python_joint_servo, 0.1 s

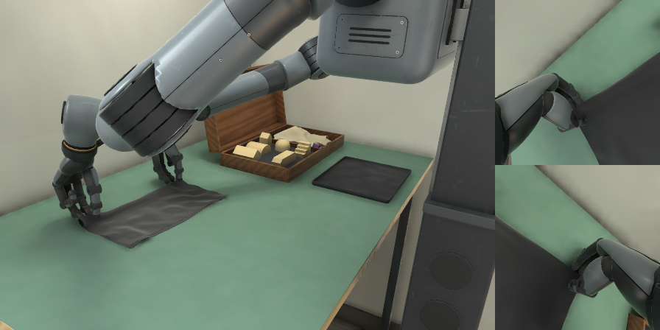R joints 43 25 -69 78 35 -68 66, 561 -38 809, -35 0 -94, 94 -3 -35, 21, tips 17 28 123, 25 65 124, 6 65 124, -13 40 66. L joints 28 40 -49 84 38 -64 42, 568 218 809, -34 0 -94, -94 1 34, 20, tips 17 -29 124, 25 -66 124, 6 -66 124, -13 -41 66. Torso joints 759. Base. Camera -128 745 1224, 48 -81 -34, -85 -52 4
right.servo_j([0.757, 0.440, -1.197, 1.357, 0.613, -1.189, 1.153])
right.gripper.move(0.021)
right.move_thumb(0.017, 0.028, 0.123)
right.move_index(0.025, 0.065, 0.124)
right.move_middle(0.006, 0.065, 0.124)
right.move_ring(-0.013, 0.040, 0.066)
left.servo_j([0.493, 0.703, -0.855, 1.472, 0.655, -1.119, 0.735])
left.gripper.move(0.020)
left.move_thumb(0.017, -0.029, 0.124)
left.move_index(0.025, -0.066, 0.124)
left.move_middle(0.006, -0.066, 0.124)
left.move_ring(-0.013, -0.041, 0.066)
torso.move(0.759)
base.move(0.000, 0.000, 0.000)

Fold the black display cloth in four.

right.servo_j([0.774, 0.421, -1.193, 1.311, 0.628, -1.175, 1.131])
right.gripper.move(0.020)
right.move_middle(0.006, 0.066, 0.124)
right.move_ring(-0.013, 0.041, 0.066)
left.servo_j([0.519, 0.683, -0.857, 1.427, 0.667, -1.112, 0.718])
left.move_middle(0.006, -0.066, 0.125)
left.move_ring(-0.014, -0.040, 0.066)
